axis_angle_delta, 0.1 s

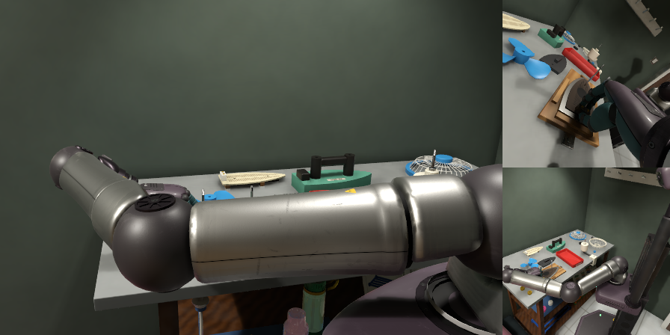R 560 128 38, -13 -36 -92, -30 -87 38, 9, tips 15 36 123, 24 60 125, 6 60 125, -9 40 60, -21 40 55. Base. Camera -133 435 426, 79 -52 -32, -54 -84 1

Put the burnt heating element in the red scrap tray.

position: 0.0 0.0 1.6; rotation: -0.40 0.91 -0.14 0.2; gripper: 0.0; thumb: 0.2 1.5 -0.5; index: -0.2 -1.0 -0.4; middle: -0.1 -0.8 -0.4; ring: 0.0 0.0 -0.2; little: 0.0 0.0 -0.1
base: 0.0 0.0 0.0
